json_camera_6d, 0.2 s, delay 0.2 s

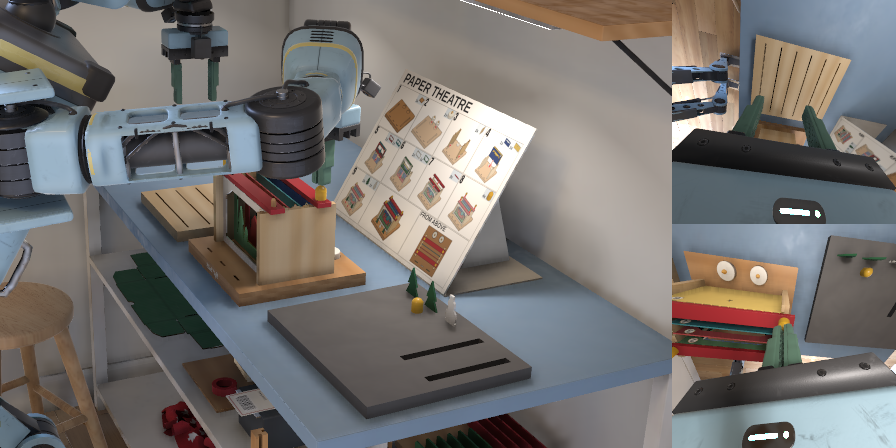R -22 -75 1744, -4 93 36, 72 28 -64, 3. L -257 -235 2045, -4 93 36, 90 -12 41, 55. Base. Camera 1535, 3 -93 -36
{"right": {"position": [-0.022, -0.075, 1.744], "rotation": [0.692, -0.230, 0.684, 0.720, 0.275, -0.637], "gripper": 0.003}, "left": {"position": [-0.257, -0.235, 2.045], "rotation": [-0.430, -0.345, 0.834, 0.902, -0.124, 0.414], "gripper": 0.055}, "base": [0.000, 0.000, 0.000]}

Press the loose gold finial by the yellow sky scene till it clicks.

{"right": {"position": [-0.023, -0.072, 1.746], "rotation": [0.693, -0.231, 0.683, 0.720, 0.275, -0.637], "gripper": 0.000}, "left": {"position": [-0.257, -0.235, 2.045], "rotation": [-0.431, -0.345, 0.834, 0.902, -0.124, 0.414], "gripper": 0.055}, "base": [0.000, 0.000, 0.000]}
